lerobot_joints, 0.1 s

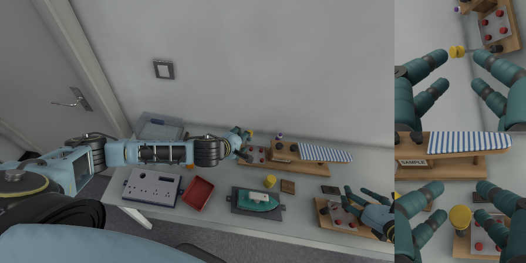R joints -28 53 6 112 51 -26 88, 487 -365 1007, 78 20 -59, 25 -97 0, 32, tips 18 -24 131, 19 24 131, -19 24 131, -19 -24 132. L joints 37 37 -70 115 4 -56 67, 512 19 1055, 74 -36 -57, -59 7 -80, 25, tips 19 21 131, 19 -21 131, -19 -21 131, -19 21 131. Torso joints 875. Base. Head 23 52. Camera 123 28 1568, 57 24 -79, 39 -92 0
{"right_j1.pos": -28.1, "right_j2.pos": 53.2, "right_j3.pos": 6.2, "right_j4.pos": 111.5, "right_j5.pos": 51.3, "right_j6.pos": -26.2, "right_j7.pos": 88.4, "right_grip.pos": 29, "right_thumb_x.pos": 18.4, "right_thumb_y.pos": -24.2, "right_thumb_z.pos": 131.4, "right_index_x.pos": 18.6, "right_index_y.pos": 24.2, "right_index_z.pos": 131.3, "right_middle_x.pos": -18.6, "right_middle_y.pos": 23.8, "right_middle_z.pos": 131.4, "right_ring_x.pos": -18.6, "right_ring_y.pos": -23.6, "right_ring_z.pos": 131.6, "left_j1.pos": 37.4, "left_j2.pos": 36.7, "left_j3.pos": -69.6, "left_j4.pos": 115.3, "left_j5.pos": 4.5, "left_j6.pos": -55.6, "left_j7.pos": 67.5, "left_grip.pos": 23, "left_thumb_x.pos": 18.6, "left_thumb_y.pos": 20.8, "left_thumb_z.pos": 131.3, "left_index_x.pos": 18.6, "left_index_y.pos": -20.6, "left_index_z.pos": 131.2, "left_middle_x.pos": -18.6, "left_middle_y.pos": -20.8, "left_middle_z.pos": 131.0, "left_ring_x.pos": -18.6, "left_ring_y.pos": 20.9, "left_ring_z.pos": 131.0, "t1.pos": 874.9, "forward.pos": 0.0, "left.pos": 0.0, "turn_left.pos": 0.0, "pan.pos": 23.0, "tilt.pos": 51.7}

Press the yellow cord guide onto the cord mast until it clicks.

{"right_j1.pos": -29.3, "right_j2.pos": 53.9, "right_j3.pos": 8.7, "right_j4.pos": 113.6, "right_j5.pos": 51.7, "right_j6.pos": -27.9, "right_j7.pos": 89.3, "right_grip.pos": 29, "right_thumb_x.pos": 18.4, "right_thumb_y.pos": -24.5, "right_thumb_z.pos": 131.4, "right_index_x.pos": 18.6, "right_index_y.pos": 25.1, "right_index_z.pos": 131.2, "right_middle_x.pos": -18.6, "right_middle_y.pos": 23.8, "right_middle_z.pos": 131.4, "right_ring_x.pos": -18.6, "right_ring_y.pos": -24.7, "right_ring_z.pos": 131.7, "left_j1.pos": 37.4, "left_j2.pos": 36.7, "left_j3.pos": -69.6, "left_j4.pos": 115.3, "left_j5.pos": 4.5, "left_j6.pos": -55.6, "left_j7.pos": 67.5, "left_grip.pos": 23, "left_thumb_x.pos": 18.9, "left_thumb_y.pos": 21.2, "left_thumb_z.pos": 131.4, "left_index_x.pos": 18.6, "left_index_y.pos": -20.5, "left_index_z.pos": 131.2, "left_middle_x.pos": -18.6, "left_middle_y.pos": -20.7, "left_middle_z.pos": 131.0, "left_ring_x.pos": -18.6, "left_ring_y.pos": 21.2, "left_ring_z.pos": 131.4, "t1.pos": 874.9, "forward.pos": 0.0, "left.pos": 0.0, "turn_left.pos": 0.0, "pan.pos": 23.0, "tilt.pos": 51.7}
